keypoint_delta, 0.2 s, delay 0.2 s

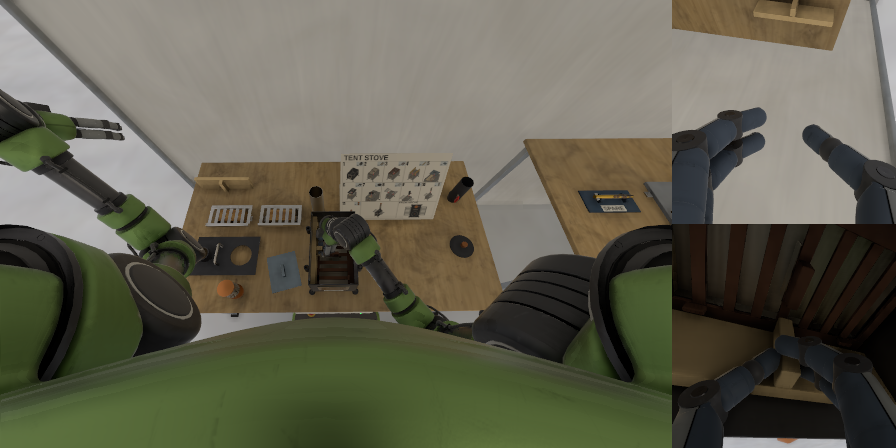R -48 760 248, -27 95 -17, 41 -5 -91, 1, tips 0 -10 144, 12 2 145, -12 13 147. L -572 420 437, 13 75 65, -99 13 5, 30, tips 0 24 145, 12 -23 147, -12 -23 147. Base. Head 0 66. Camera 920, 0 91 41, 100 0 0

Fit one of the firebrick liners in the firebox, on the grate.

R500510500501500495497500503t500524487i500493497m500466478 L500500500496500500505499500t500500500i500499500m500499500 B500500500
